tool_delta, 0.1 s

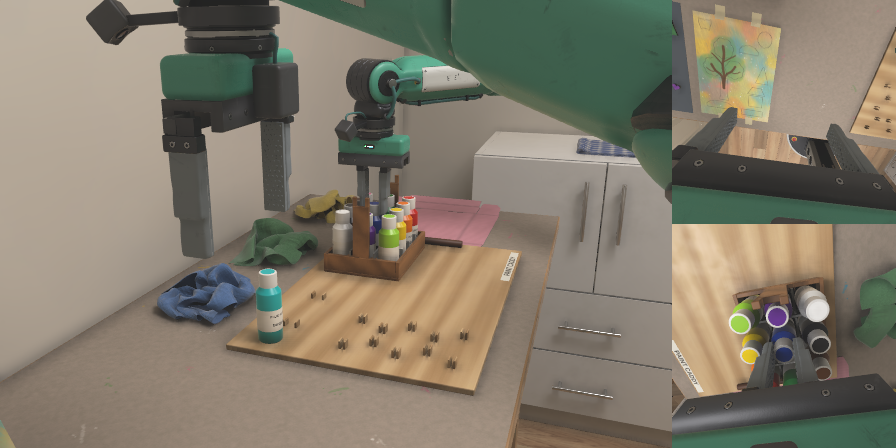R 61 307 1082, 0 100 0, -93 0 37, 23. L -74 143 481, 0 100 0, 37 0 93, 110. Base. Camera 1242, 0 30 95, 100 1 0

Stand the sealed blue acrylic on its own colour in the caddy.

R500500507500500500491 L500500500500500500500 B500500500
